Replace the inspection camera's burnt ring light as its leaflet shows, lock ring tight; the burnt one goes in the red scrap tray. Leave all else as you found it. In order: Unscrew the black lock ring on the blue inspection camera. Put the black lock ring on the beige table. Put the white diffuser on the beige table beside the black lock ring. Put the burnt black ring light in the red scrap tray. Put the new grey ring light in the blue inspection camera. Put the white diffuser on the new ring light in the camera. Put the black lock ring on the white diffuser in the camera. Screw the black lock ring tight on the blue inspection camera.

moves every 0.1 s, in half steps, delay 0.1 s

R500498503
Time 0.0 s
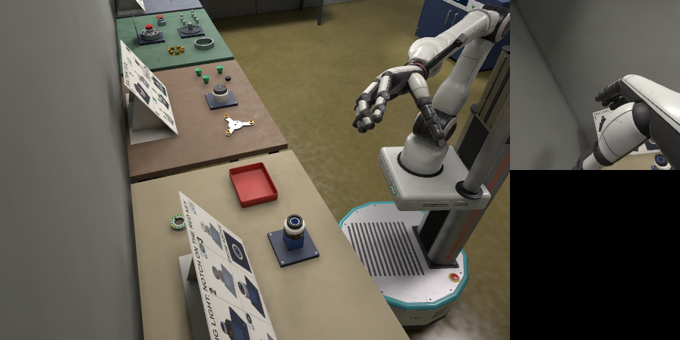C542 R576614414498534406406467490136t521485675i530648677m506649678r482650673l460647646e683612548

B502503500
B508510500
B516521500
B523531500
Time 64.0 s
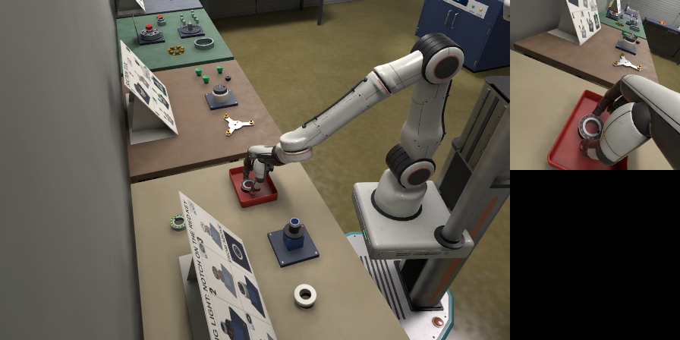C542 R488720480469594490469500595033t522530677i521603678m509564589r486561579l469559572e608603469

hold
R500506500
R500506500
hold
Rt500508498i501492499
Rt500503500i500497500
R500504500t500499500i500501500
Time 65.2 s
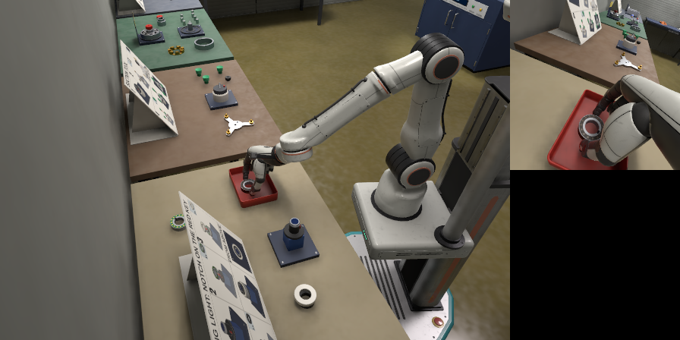C542 R488719479469595489467500595036t522528677i521606678m509564589r486561579l469559572e608603469

R459438478504458492500i500503500m500497511r500497508l500499506
R438450464504448492500m500498511r500498506l502496506
R424468455506442491500t499500500m500500508l501498508
R416484448507440492500m500501505r500500503
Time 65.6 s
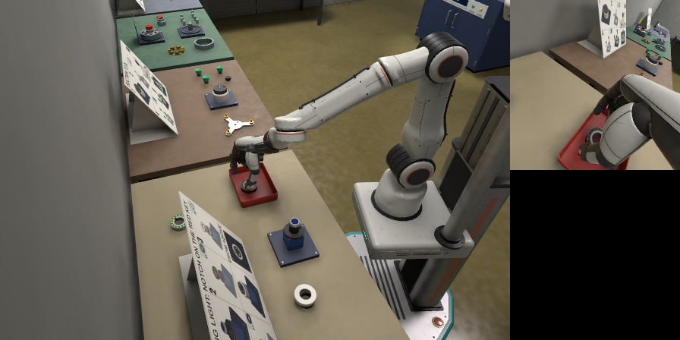C542 R478707473481597484437500578043t522522677i521611678m509561601r486558587l469556578e606603469

R412494446505440496500r500500503l500501504
R414504445502446499500r500500503
R415508444503450500500r500500503l501500502
R418510444501452502500r500500503
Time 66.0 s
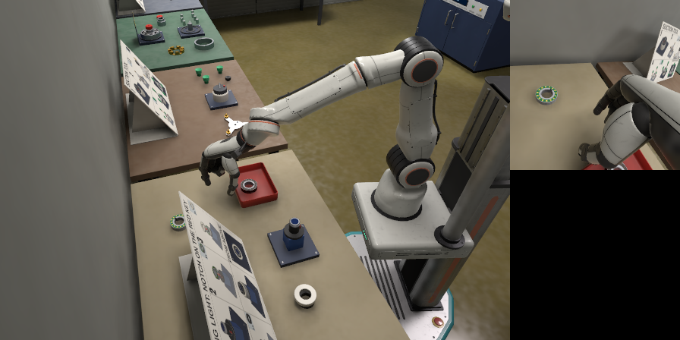C542 R462707462492598483412501548043t521522676i521611678m509562605r486558590l469556583e594606468

R415512444500454503500r500500503l501499501
R414514445498460504500r500499502
R415512444495464504500
R431508452495472504500
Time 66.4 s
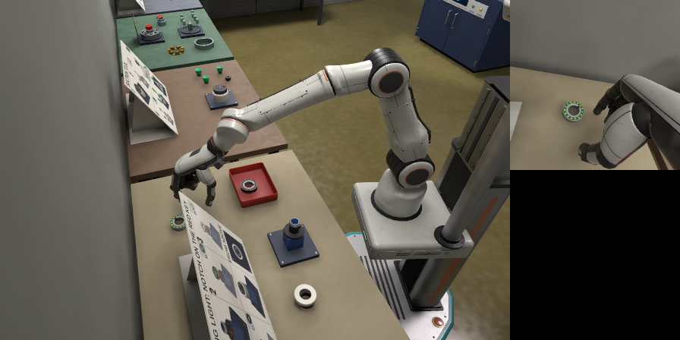C542 R443709450499599485401501516043t521522676i521611678m509562605r486557593l470555585e575613467

R454502465495484504500
R476500481495494504500
hold
hold
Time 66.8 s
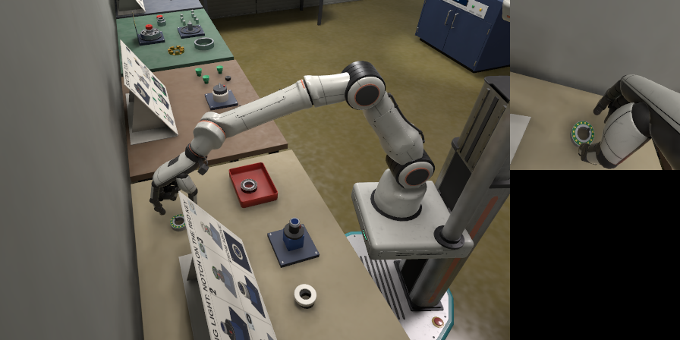C542 R432711442501599483400501501043t521522677i521611678m509562605r486557594l470555585e564620466

R503498500
hold
hold
hold
R504498499
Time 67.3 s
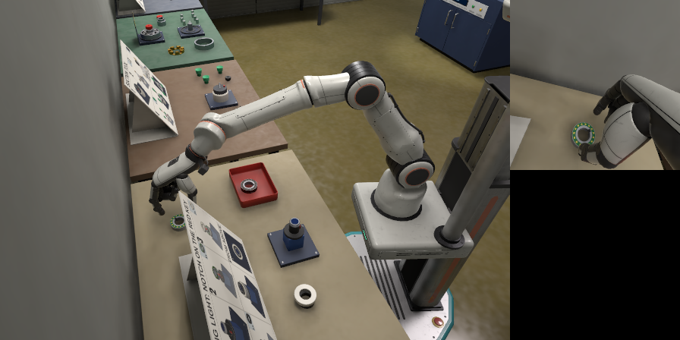C542 R432711441500598482400500501043t521522677i521611678m509562605r486557594l470555585e564620466

hold
hold
hold
R504506499t500498500i500502500
R506516498
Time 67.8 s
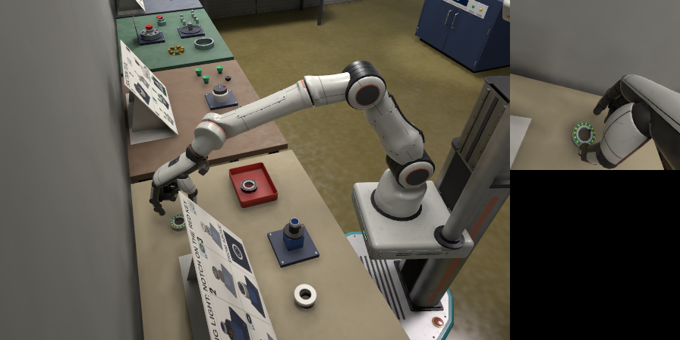C542 R432711441500598482400500501043t521522677i521611678m509562605r486557594l470555585e564619466

R508530497
R508538497
R506534498
R504524499
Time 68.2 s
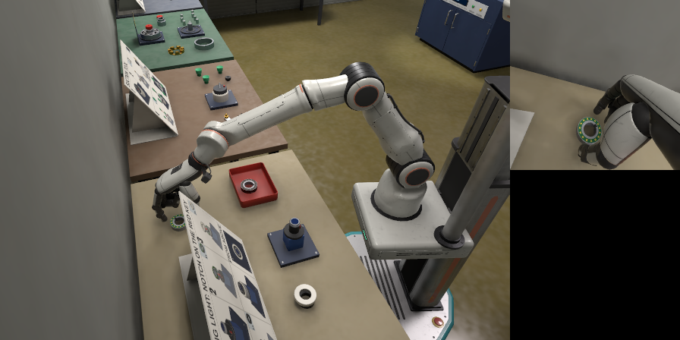C542 R433718440500598482400500501046t521520676i521613678m509562605r486557594l470555585e564620465

R503514500
R501508502
hold
hold
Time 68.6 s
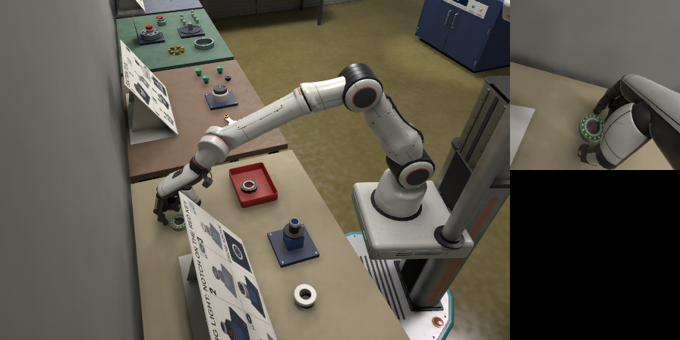C542 R433721440500598482400500501046t521520676i521612678m509562605r486557594l470555585e563621465

hold
Rt500507500i500495500
Rt500513500i500489500
Rt500513500i500488500
Rt500502500i500499500
Rt500505499i500496499m500500498r500500498l500501498
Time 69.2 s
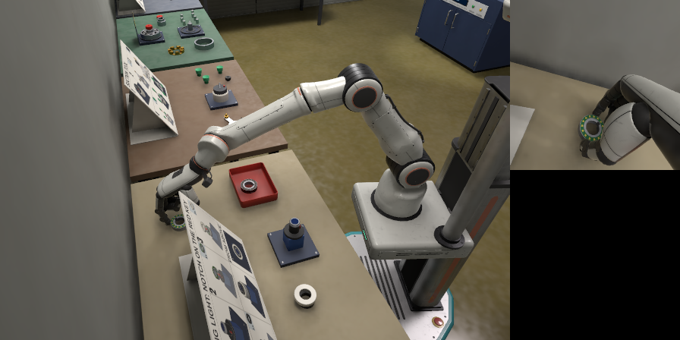C542 R433721440500598482400500501033t521529677i521604678m509562605r486557594l470555585e562621465

R503498500t501509498i501492498m500500495r500500496l501500496
Rt500510498i501489498r500500496l501501496
R502494499t500510499m500500495r500500496l501501496
R500486500i501490499m500500496r500500496l501501496
R501476502t501510499m500500496r500501496
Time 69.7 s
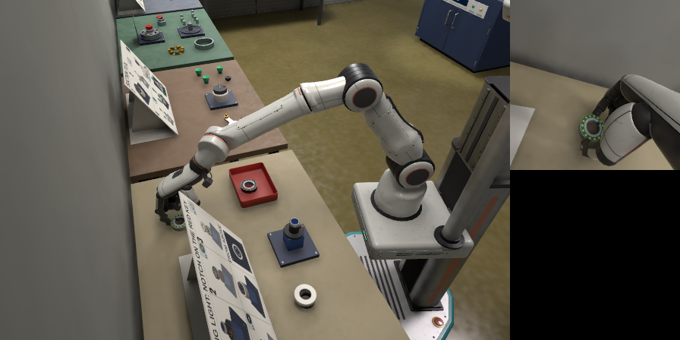C542 R434721440500598482400500501031t521531676i521603677m509562600r486557589l470556580e563621465

R502474503m500500496r500501496l500501497
R501478502m500500496r500501496l500501497
Rm500500496r500501496l500501497
R501494502500498500500m500500496r500501497l500501497
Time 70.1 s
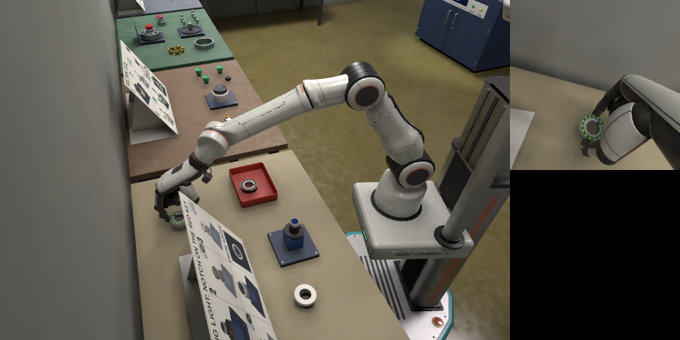C542 R433716440500598482400500501031t521531677i521603678m509562594r486558583l470558575e564620465

R503498500
R503498500500500500500m500501497r499502498l500501498
hold
hold
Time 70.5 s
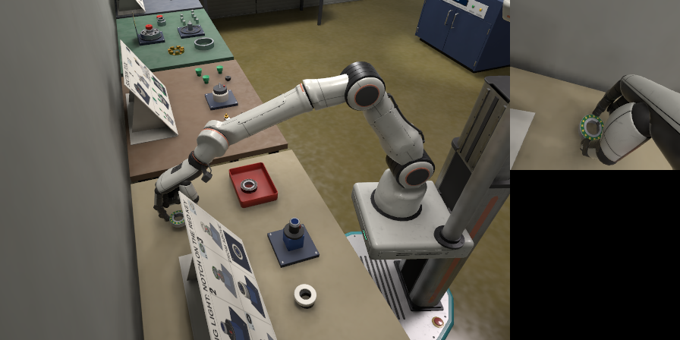C542 R433716440500598482400500501031t521531677i521603678m509563590r486559581l469559573e564620465

R507490502498506501500m500501500r500502499
R517482502496514501500
R540466500494526502500
R562454496493536500500
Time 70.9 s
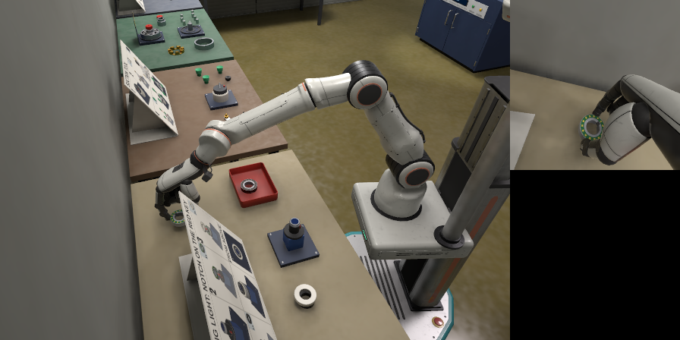C542 R435715440499598481400500506032t521531677i521603678m509564589r486561580l469559572e566618465

R574450492494538502500
R576454491497538500500
R578460487499538498500
R581460484499540498500
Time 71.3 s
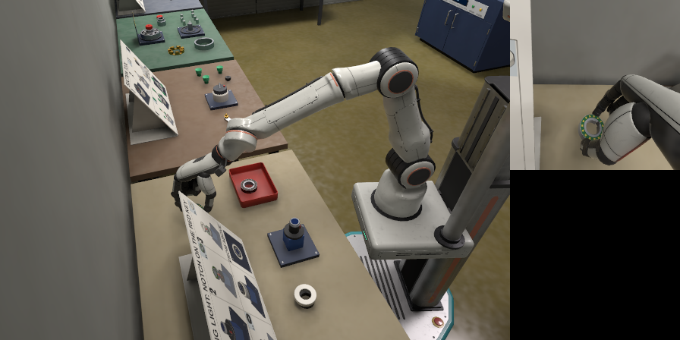C542 R449705439491597476406499533032t521531677i521603678m509564589r486561579l469559572e583609464

R591460482499546498500
R600460477500554497500
R605462474502560496500
R604464472502562496500
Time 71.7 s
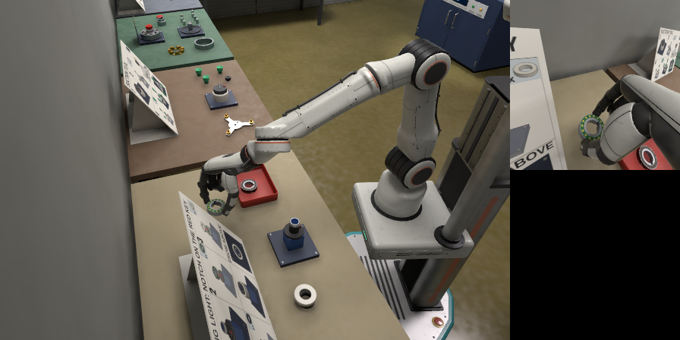C542 R468697435482596479423500564032t521531677i521603678m509564589r486561579l469559572e600604464

R607468470502564496500
R602476469502564493500
R599480466501568492500
R598486464503572490500
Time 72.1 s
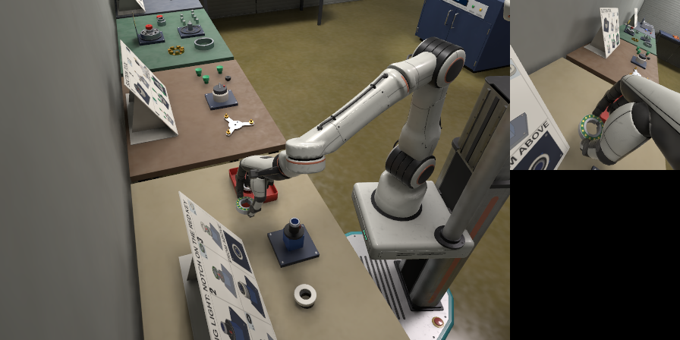C542 R490690429474596489462500593032t521531677i521603678m509564589r486561579l469559572e606604463

R592490463502572489500
R588496464499574488500
R580502467499576488500
R567510470496576488500
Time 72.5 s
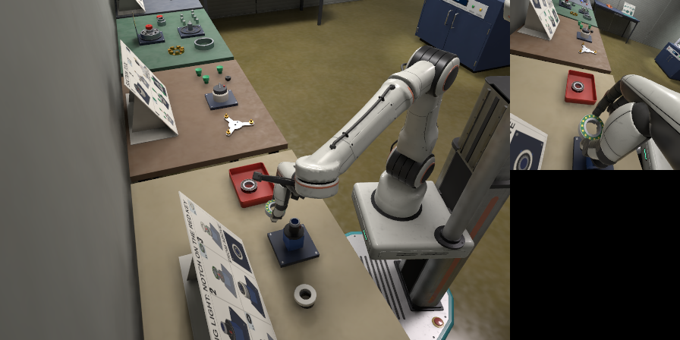C542 R510687422476597503516501599032t521531677i521603678m509564589r486561579l469559572e600605455

R544514479496564488500
R523514490497546492500
R510510497498524494500
hold
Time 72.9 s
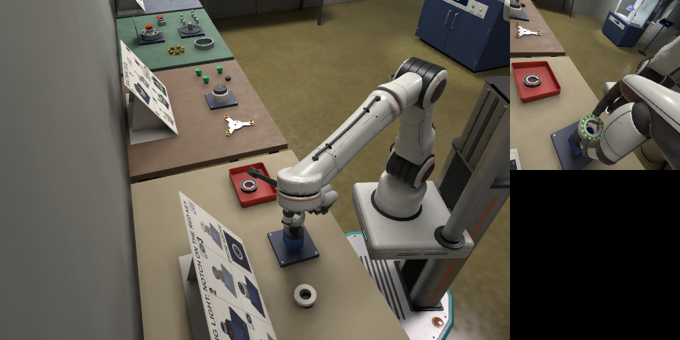C542 R521690418484598511560500580032t521531677i521603678m509564589r486561579l469559572e592609448

R501500502499502498500
hold
R501498502499500498500
hold
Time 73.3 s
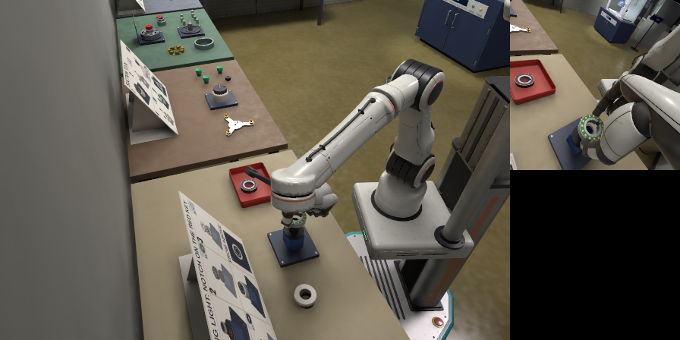C542 R522690418486598511563500578032t521531677i521603678m509564589r486561579l469559572e590610448

hold
R501502502
R500504503
R501508504
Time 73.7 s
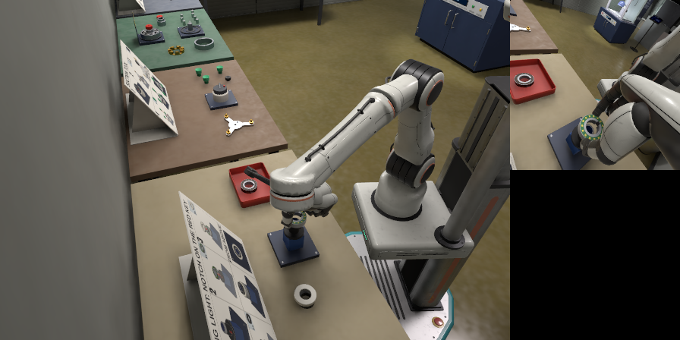C542 R522691418487599511563500578032t521531677i521603678m509564589r486561579l469559572e590610448

R501514504
R502518503
R501520502
R501522502
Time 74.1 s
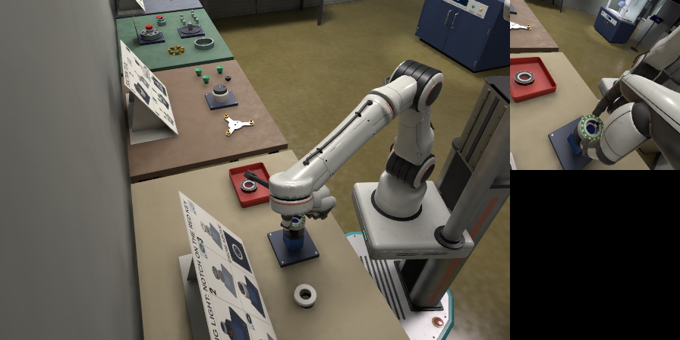C542 R521694418487599511563500578032t522531677i521603678m509564589r486561579l469559572e589610447

R501524502
R502524503
R504524502498500501500
R501518502
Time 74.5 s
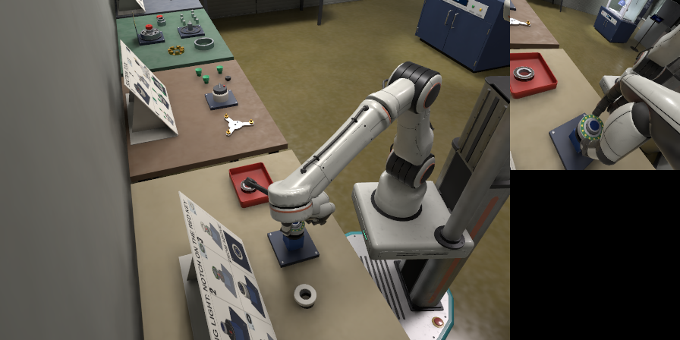C542 R521700418487599511563500578032t522530677i522603678m509564589r486561579l469559572e588611446

R501510502
hold
R502502503
hold
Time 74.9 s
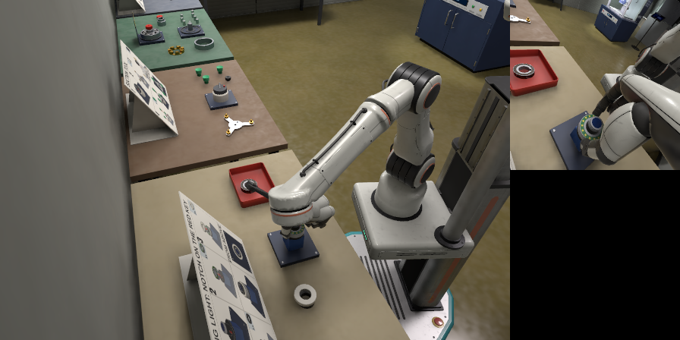C542 R521702418486598511563500578032t522531677i522603678m509564589r486561579l469559572e588611446

hold
Rt500505499i500495499
R501500502t499500500i500499500
Rt500499500i500501500
R501496502t500498500i500502500
R501482502500494500500t500498500i500502500
R503464498501486502500t500497500i500503500
R506442485502468503500t500492500i500507500m500498506r500497504l501498504
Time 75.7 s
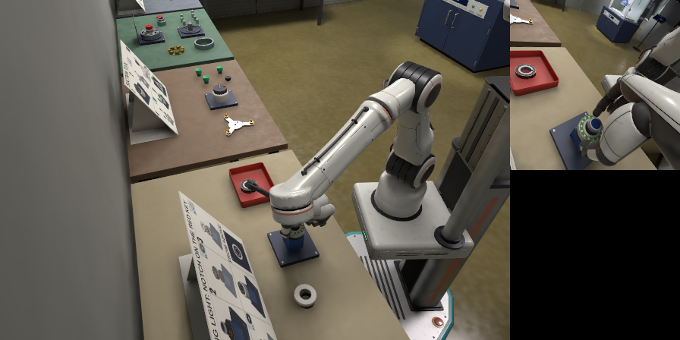C542 R521700418486598510560500580036t521528677i521606678m509564589r486561579l469559572e589610447

R508434474504450505500m500499508r500496505l500498505
R513448460503438508500m500500508r500497509l501498509
R514472452503432510500m500500509r500499505l501499506
R513496448503430510500m500499507r500500504l500500504
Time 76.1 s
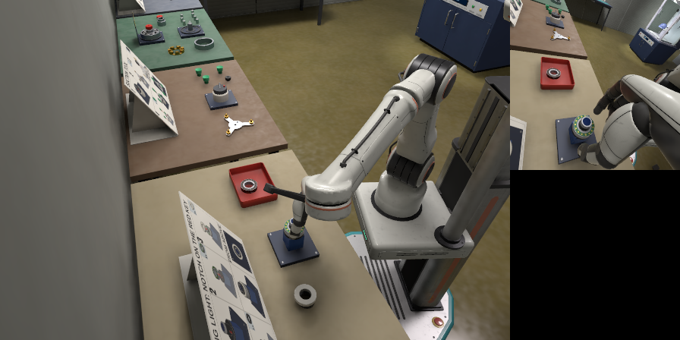C542 R523688410479598505525501597046t522520677i521612678m509563598r486557587l469557579e598607450

R514510445501428512500m500499506r500500503l500500502
R514522445497430512500l500500503
R513532448494430512500r500500503
R511540452494430512500m500500501r500500503
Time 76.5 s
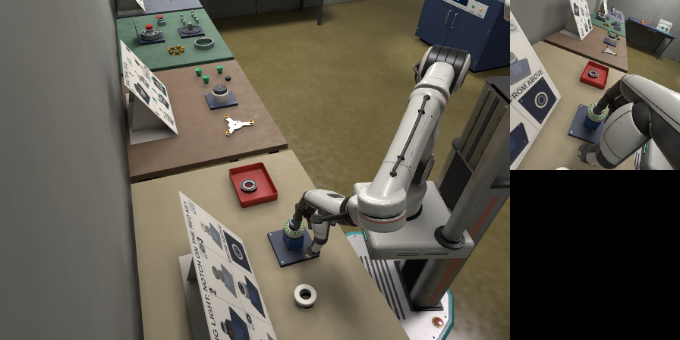C542 R525693396471595490465499594046t521520677i521612678m509562605r486557591l469556584e609604459

R510546450491430512500l501499501
R510552447488432511500
R512556446487436510500
R510540457488454507500
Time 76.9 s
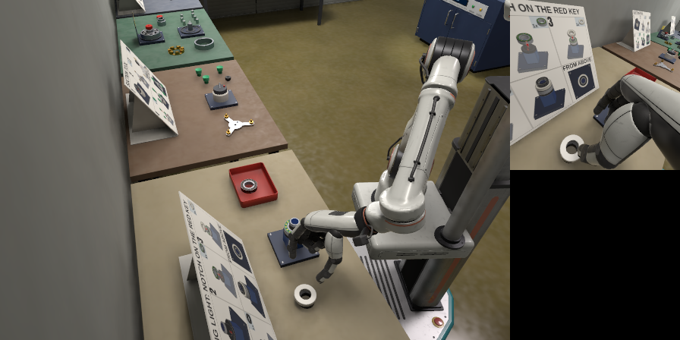C542 R527702384472592472428499569046t521520677i521612678m509562605r486557593l470555585e614603466

R509526468491472504500
R505510486494488502500
hold
R500498503
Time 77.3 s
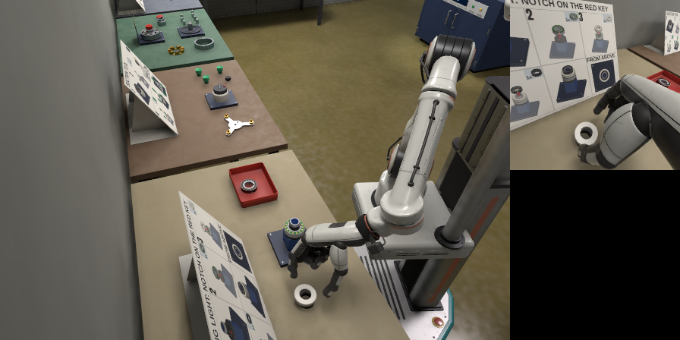C542 R529707378476590463416500554046t521520677i521612678m509562605r486557593l470555585e615603468

hold
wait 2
R498498504
hold
hold
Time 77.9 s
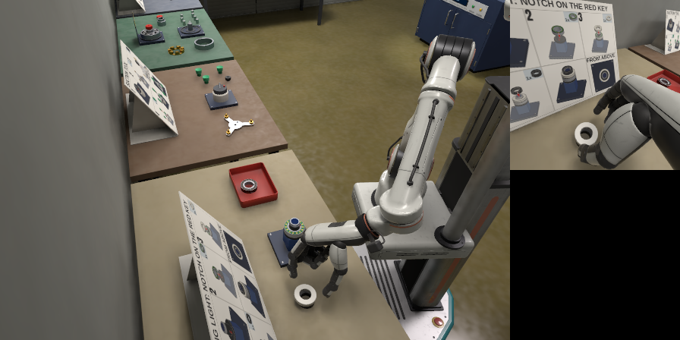C542 R528707378476590463416500555046t521520677i521612678m509562605r486557593l470555585e615603468

hold
R497508500
R494520495
R492534493
R492542493
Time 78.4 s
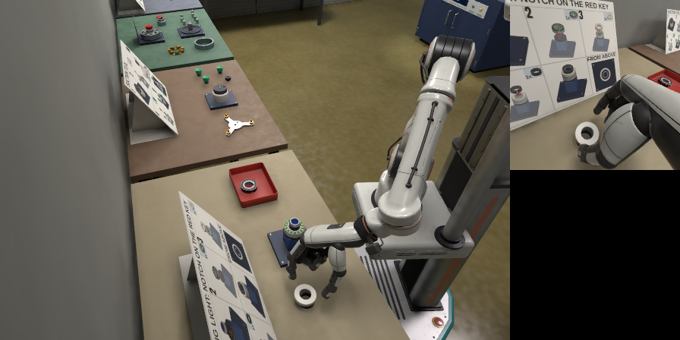C542 R528709377476590463416500555046t521520677i521612678m509562605r486557593l470555585e614603467

R495540496500500500500
R497528500
R501516504
R500508503
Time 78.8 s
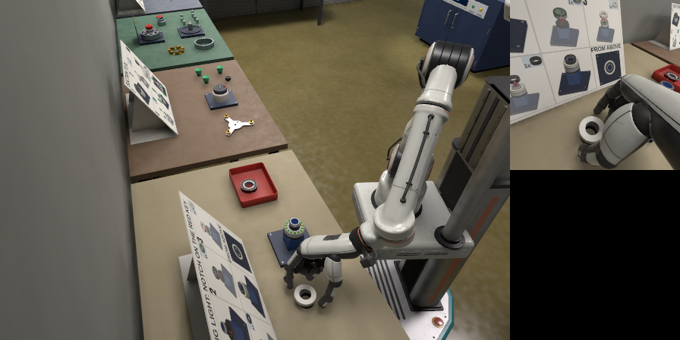C542 R526718376476590463416500555046t521520677i521612678m509562605r486557593l470555585e611603460

hold
R501500502
hold
hold
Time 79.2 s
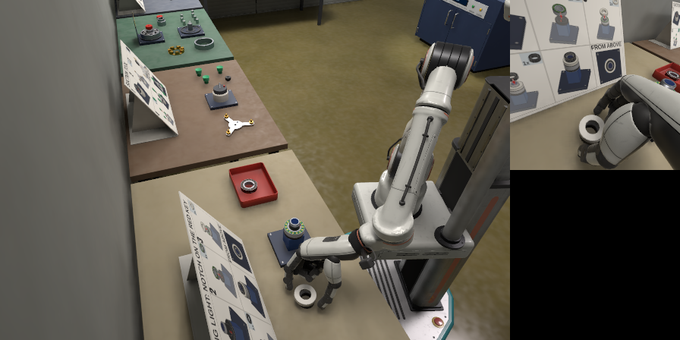C542 R526719376476590463416500555046t521520677i521612678m509562605r486557593l470555585e611603460

Rt500504500i500497500
Rt500509500i500492500
Rt500513500i500488500
Rt500501500i500499500
Rt500505499i500496499m500500498r500500498l500500498
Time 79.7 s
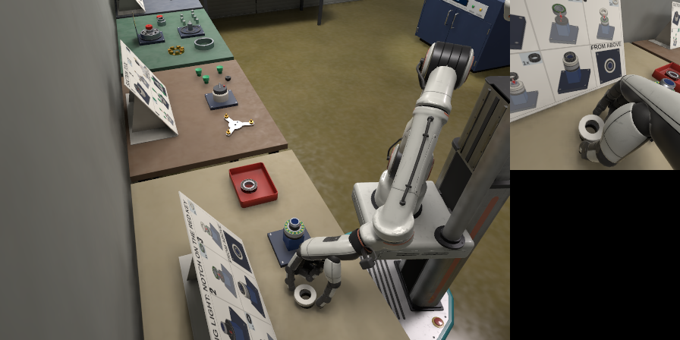C542 R527719376476590463416500555034t522528677i521605678m509562605r486557593l470555585e611603460

Rt500506499i501494499m500499495r500500496l501500496
Rt500508499i501492499r500500496
Rm500500495r500500496l501501496
Rt501507499m500500495r500500496l501501496
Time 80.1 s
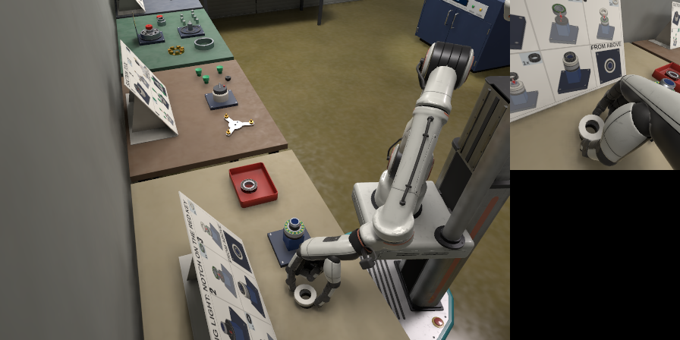C542 R527719376476590463416500555032t521530676i522603678m509561601r486557590l470555581e611603460

R500496503r500500496
R500492503m500500496r500501496l500501497
R501482502m500500496r499501496l500501497
R501476502
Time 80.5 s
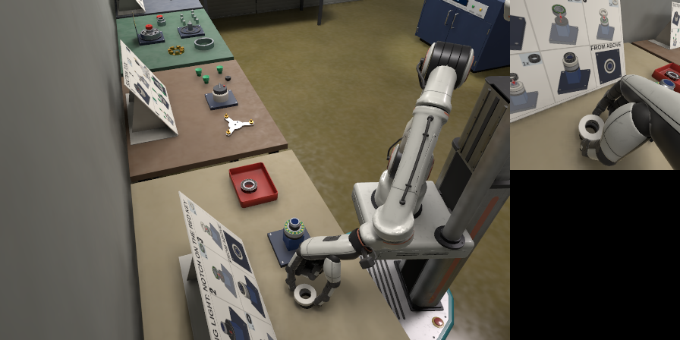C542 R526718376476590463416500555031t522530676i522603678m509561595r487557585l470557577e611603461

R500478500m500500496r499501497l500501497
R498484501
Rm500501497r500502498l500501498
hold
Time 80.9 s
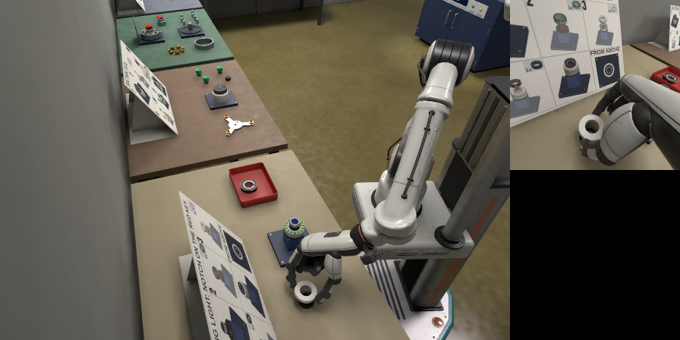C542 R526714376476590463416500555031t522530676i522603678m509561591r486558581l469558574e612603463

Rm500502499r500502499l500501499
hold
R501496502r499502499
R504488505498504501500
R503476510497508502500
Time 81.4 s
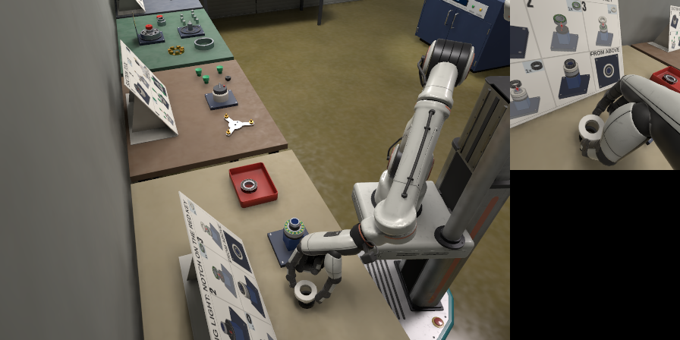C542 R527713376475590463417500556032t522530676i522603678m509564590r485561580l469559572e612603463

R503454528497514502500
R503434548497522502500
R502426563497526502500
R498432574498528501500
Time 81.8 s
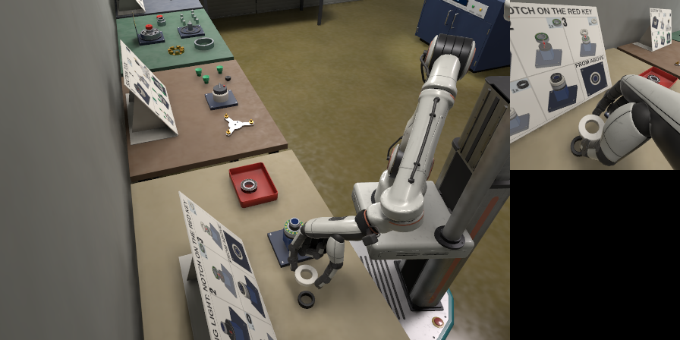C542 R527700386468588465426500567032t522530676i522603678m509564589r485561580l469560572e617603473

R494444579500528500500
R492452586502530499500
R488464591503532498500
R486476591503532498500
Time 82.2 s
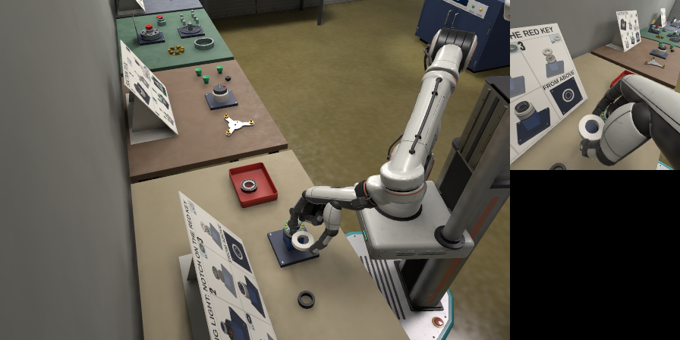C542 R525690404462588472442501581032t522530676i522603678m509564589r485561580l469560572e623604482

R487494582505532496500
R488510567505530496500
R492516539503520498500
R496514515504510499500
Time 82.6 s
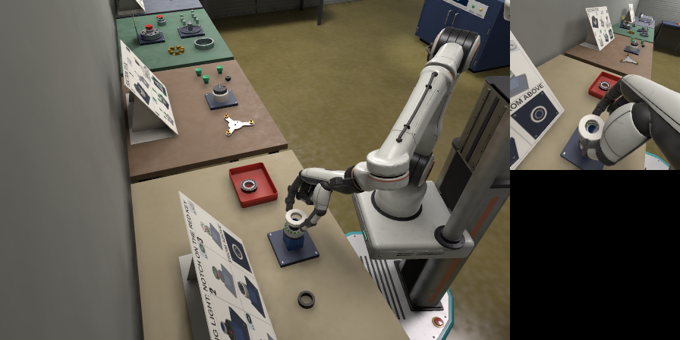C542 R522690418460589480458501591032t522530676i522603678m509564590r485561580l469560572e624604482

R499508506504506499500
hold
hold
hold
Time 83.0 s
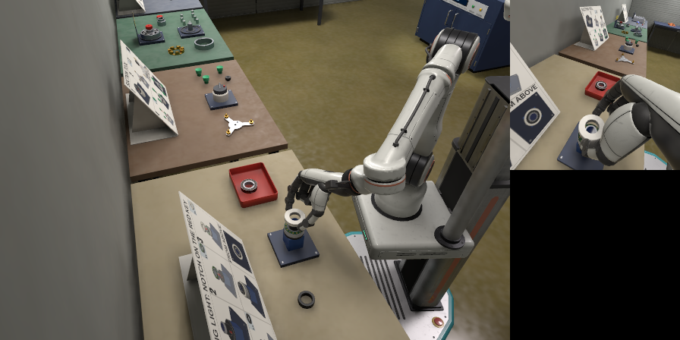C542 R522692419460590483461500592032t522530676i522603678m509564590r485561580l469560572e623604480

hold
R501502502
R500504500
R500508500
R500512500
R501516502
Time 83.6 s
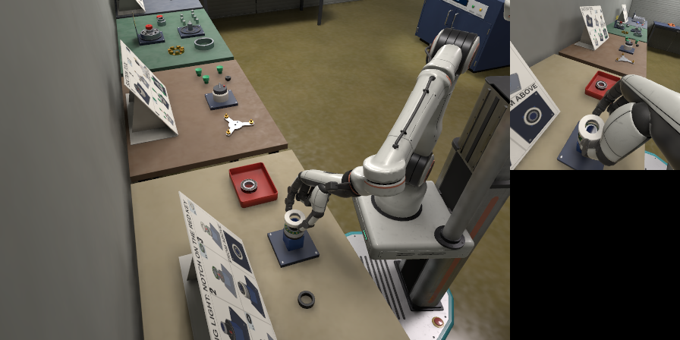C542 R522693418460590483461500592032t522530676i522603678m509564590r485561580l469560572e622603479

R501518502
R501520502
R501520502
R500516503
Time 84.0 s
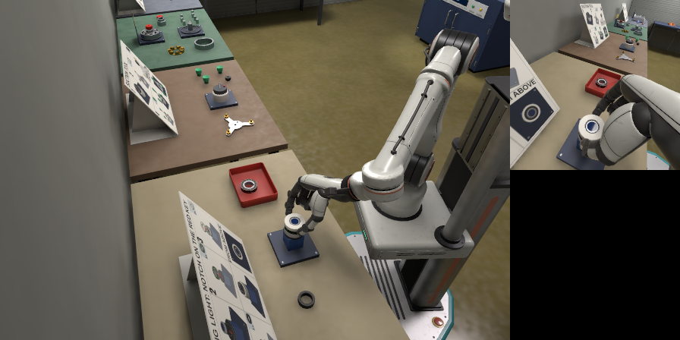C542 R522697418460590483461500592032t522530676i522603678m509564590r485561580l469560572e621603478

R500510503
hold
R501502502
hold
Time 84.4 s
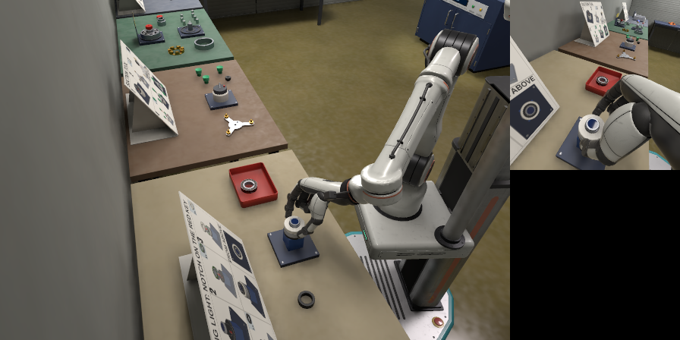C542 R522700418460590483461500592032t522530676i522603678m509564590r485561580l469560572e621603477

hold
Rt500505500i500495500
R500500503t500502500i500498500
R500498503t500499500i500501500
R498494501t500499500
R498480501499492498500t500498500i500502500
R498462501502482496500t500498500i500503500
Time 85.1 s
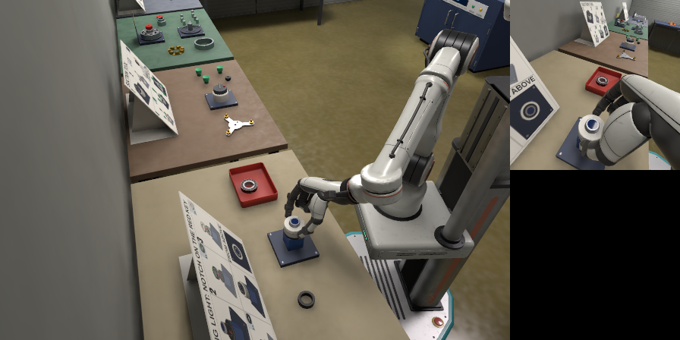C542 R522698418461590482459500591035t522528677i522605678m509564590r485561580l469560572e622603478

R497446502504462492500t500494500i500506500m500499502r500499502l500499502
R493440498507442490500t500492500i500507500m500499508r500500505l500500504
R492456493510432487500m500499508r500499506l500498505
R493480488512428489500m500500509r500499504l502497508
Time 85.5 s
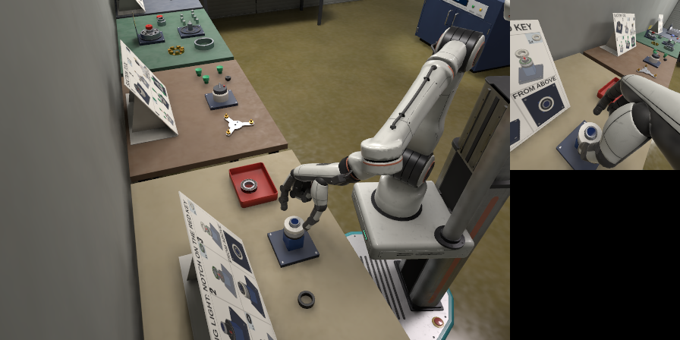C542 R522688417474593476432500573044t522522677i522612678m509562594r485560583l468559575e629605486

R494498479513426490500t499499500m500500508r501496506
R496508475514428495500m500500507r500498506l501500504
R498518467513430498500r500499506l500500503
R500526463512430499500r500500503
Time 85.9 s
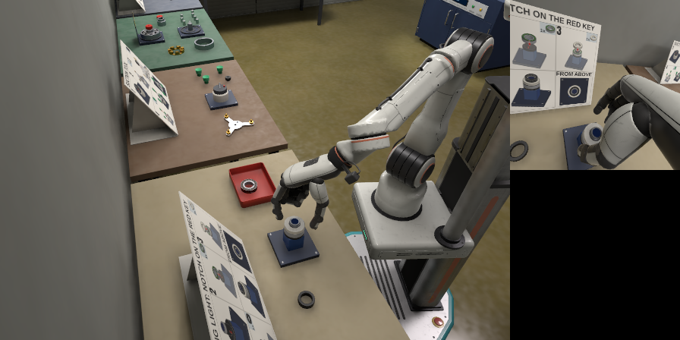C542 R522689411496598479402500520047t521520677i522613678m509562605r486557591l469557583e636607487

R502528459510434500500r500500502
R502530456508438501500l501499501
R504534449510438503500r500500501
R507538442508438504500
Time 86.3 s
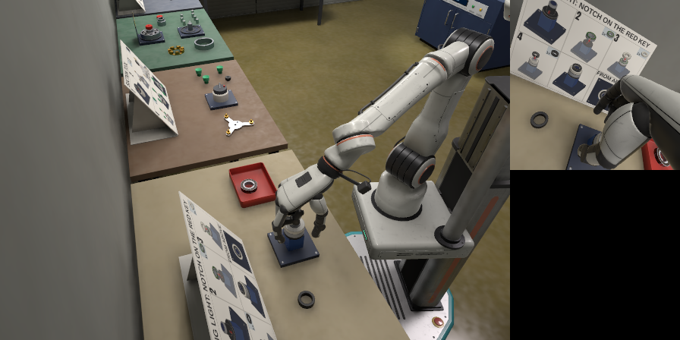C542 R522695403503599488403501477047t521520677i522613678m509562605r486557593l470556584e633605483

R509540436506440505500
R510540430505440506500
R514540425504442505500
R514542419504442505500
